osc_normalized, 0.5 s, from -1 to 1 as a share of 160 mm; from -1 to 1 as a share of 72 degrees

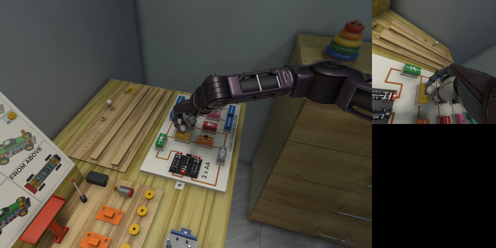R 508 -562 72, 0 0 -100, 52 -85 0, 0, tips 2 31 104, 24 48 105, 6 38 58, -9 35 51, -18 34 46. Base. Camera 626 -81 568, -18 -69 -70, -97 24 2

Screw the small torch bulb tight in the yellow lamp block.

[0.000, 0.000, 0.000, 0.000, 0.000, 0.000, 1.00, 0.049, 0.014, -0.007, -0.019, -0.019, -0.007, 0.000, 0.000, 0.000, 0.000, 0.000, 0.000, 0.000, 0.000, 0.000, 0.000, 0.000, 0.000]
